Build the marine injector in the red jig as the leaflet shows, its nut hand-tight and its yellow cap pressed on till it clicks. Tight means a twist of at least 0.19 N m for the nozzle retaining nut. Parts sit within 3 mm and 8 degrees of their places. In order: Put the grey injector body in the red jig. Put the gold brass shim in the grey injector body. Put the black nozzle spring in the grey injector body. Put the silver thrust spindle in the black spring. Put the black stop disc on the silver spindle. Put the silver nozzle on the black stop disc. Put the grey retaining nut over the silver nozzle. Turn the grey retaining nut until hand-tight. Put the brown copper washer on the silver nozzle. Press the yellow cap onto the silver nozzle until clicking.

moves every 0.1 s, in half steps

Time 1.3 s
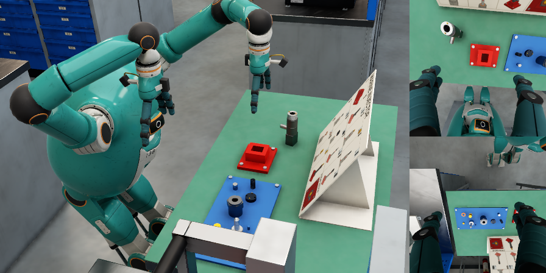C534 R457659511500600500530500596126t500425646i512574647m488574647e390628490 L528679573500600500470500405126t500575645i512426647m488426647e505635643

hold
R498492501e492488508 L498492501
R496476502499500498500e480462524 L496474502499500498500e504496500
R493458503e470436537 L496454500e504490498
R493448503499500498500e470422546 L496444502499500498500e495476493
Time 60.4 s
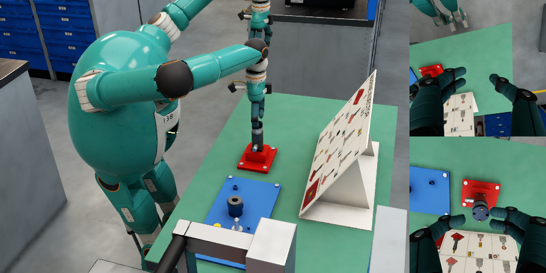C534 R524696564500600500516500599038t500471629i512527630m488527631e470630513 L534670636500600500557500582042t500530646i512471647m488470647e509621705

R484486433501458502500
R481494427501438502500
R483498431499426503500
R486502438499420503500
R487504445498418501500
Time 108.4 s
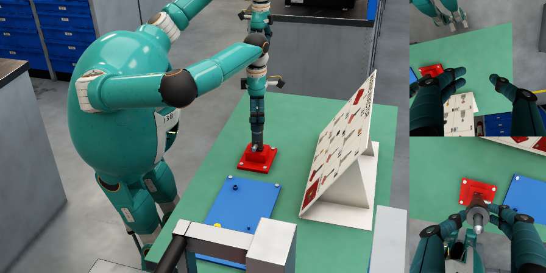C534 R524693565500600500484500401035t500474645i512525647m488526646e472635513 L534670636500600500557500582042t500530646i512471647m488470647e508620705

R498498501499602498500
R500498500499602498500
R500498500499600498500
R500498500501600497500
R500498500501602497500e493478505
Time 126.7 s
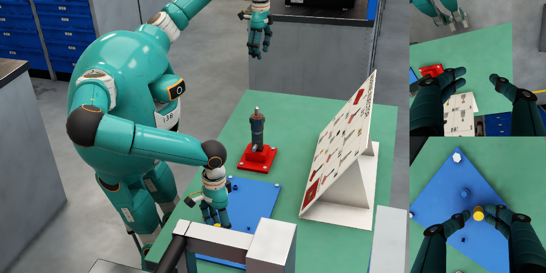C534 R490726485500600500451500587025t500478645i512520646m488521646e422639479 L534670636500600500557500582042t500530646i512471647m488470647e508620705

R500502500
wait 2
Rt500504500i500496500m500497500
Rt500505500i500495500m500496500
Rt500505500m500496500
Rt500505500i500495500m500496500
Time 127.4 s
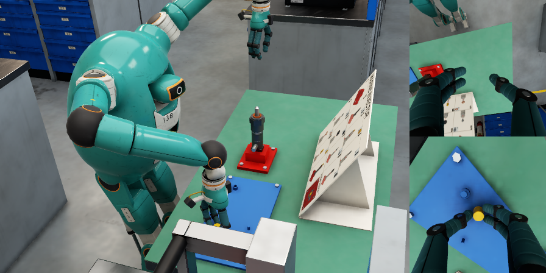C534 R491727485500600500451500587016t500483645i512516646m488517646e423639479 L534670636500600500557500582042t500530646i512471647m488470647e508620705

Rt500505500i500495500m500496500
Rt500505500i500495500m500496500
Rt500501500i500495500m500495500
Rt500505498i500497499m500497499
Rt500514494i500490496m500490496
Rt500523488i500485492m500485493
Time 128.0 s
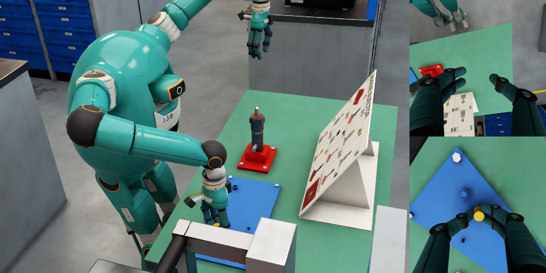C534 R491727485500600500451500587009t500487645i512512647m488514647e423639479 L534670636500600500557500582042t500530646i512471647m488470647e508620705

Rt500524487i500483492m500482492
Ri500483492m500481491
Rm500480491
hold
hold
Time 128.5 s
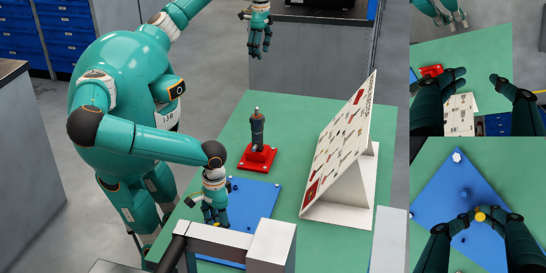C534 R491727485500600500451500587006t500489644i512511646m488514646e423639479 L534670636500600500557500582042t500530646i512471647m488470647e508620705

R500488500
R501472502
R503448507
R507428516
R517416538
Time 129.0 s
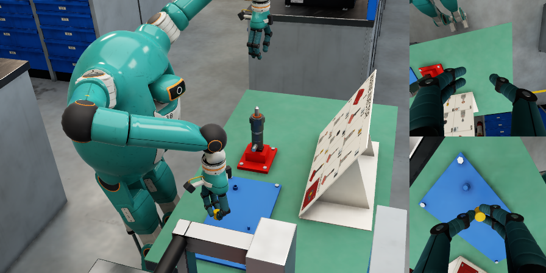C534 R492713487500600500451500587006t500489644i512511646m488514646e420636480 L534670636500600500557500582042t500530646i512471647m488470647e508620705

R525412561
R531420576
R535430585500500500500e545468522
R539438592e554464529
R540444596e560468532
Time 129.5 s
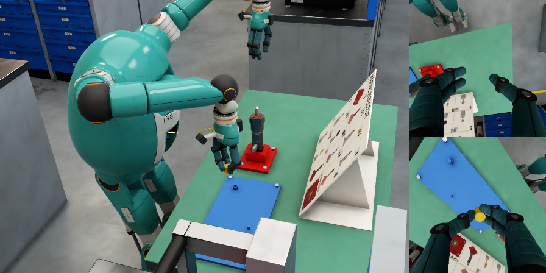C534 R501693510500600500450500587006t500489644i512511646m488514646e430627485 L534670636500600500557500582042t500530646i512471647m488470647e509621705

R543450597e563470538
R542454600500500500500
R543458603
R543464603
R543466603
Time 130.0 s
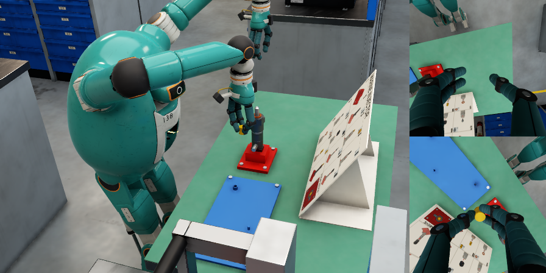C534 R513681538499600500450500587006t500489644i512511646m488514646e448620498 L534670636500600500557500582042t500530646i512471647m488470647e508620705

R543468603e563474568
R540472596499500498500
R535478585
R528484569
R523492551
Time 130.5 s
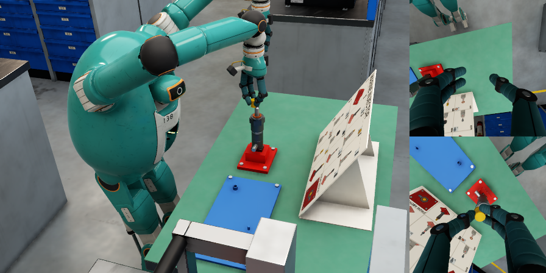C534 R523675562500600500450500587006t500489644i512511646m488514646e463615515 L534670636500600500557500582042t500530646i512471647m488470647e509621705

R515496533
R508498518
R503498507t500521489i500484493m500479490
hold
hold
hold
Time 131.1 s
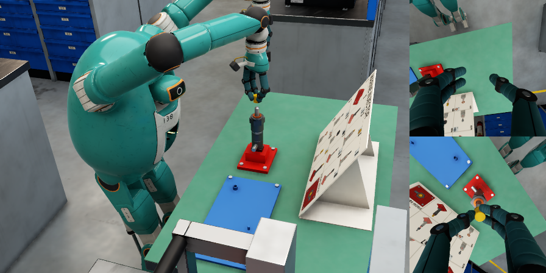C534 R524674565500600500450500587006t500489645i512511646m488514646e466615520 L534670636500600500557500582042t500530646i512471647m488470647e509621705

hold
R501510497507502501500
R500518496513502505500
R498524496509500505500
R499526498503498503500
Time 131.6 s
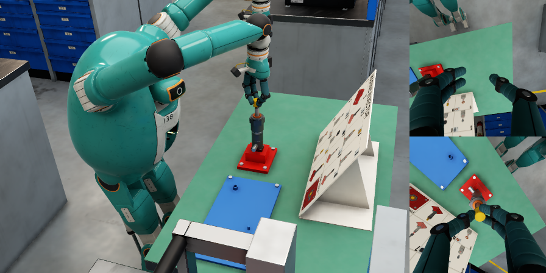C534 R524678565497600506451494587006t500489645i512511646m488514646e466618517 L534670636500600500557500582042t500530646i512471647m488470647e509621705

R500522500
R500516500
R500514500
R500514500
R500514500
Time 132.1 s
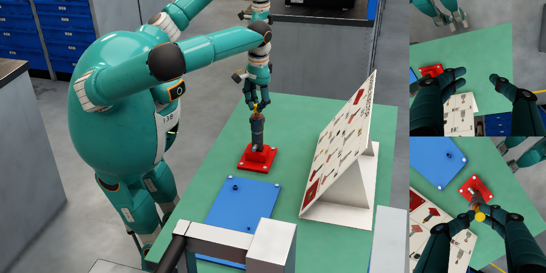C534 R524683565497600506450493587006t500489645i512511646m488514646e467620516 L534670636500600500557500582042t500530646i512471647m488470647e509621705

R500514500
R500512500
R500516500
hold
hold
hold
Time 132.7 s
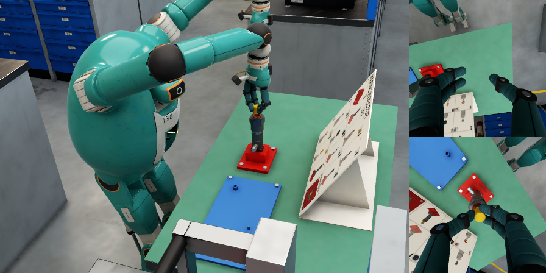C534 R525684565497600507450493587006t500489644i512510646m488514646e468620516 L534671636500600500557500582042t500530646i512471647m488470647e509621705

R500508500
R500502500
R500498500
R500496500
R498496501
hold
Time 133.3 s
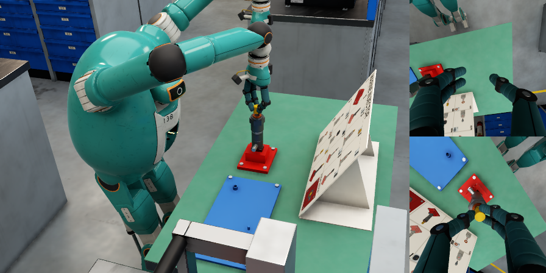C534 R524683565497600506450493587006t500489645i512510646m488514646e468620516 L534670636500600500557500582042t500530646i512471647m488470647e509621705

hold
hold
R500498500t500511496i500492497m500489496
Rt500501500i500499500m500499500
R500498500t500499500i500501500m500501500
